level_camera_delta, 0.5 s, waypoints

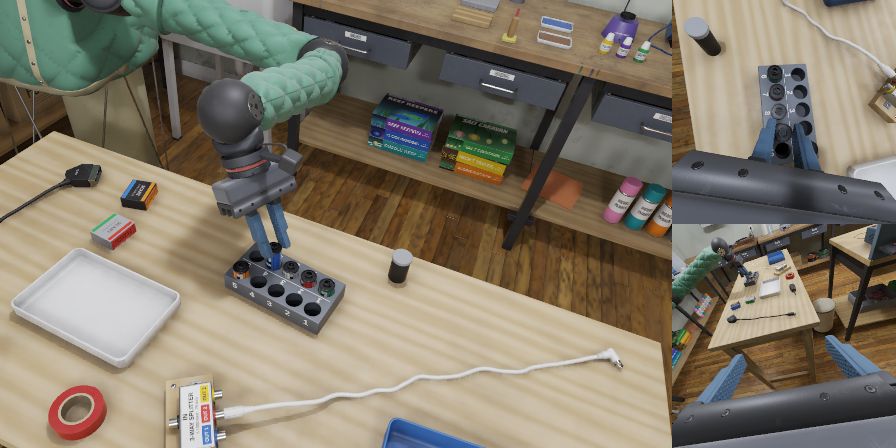R -907 417 605, 83 47 -29, -35 5 -93, 110. L -38 557 526, 34 88 -34, -72 1 -69, 23. Camera 634, 7 69 72, 99 -10 0

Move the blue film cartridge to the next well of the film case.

R500500500500500500500 L500511500500500500490
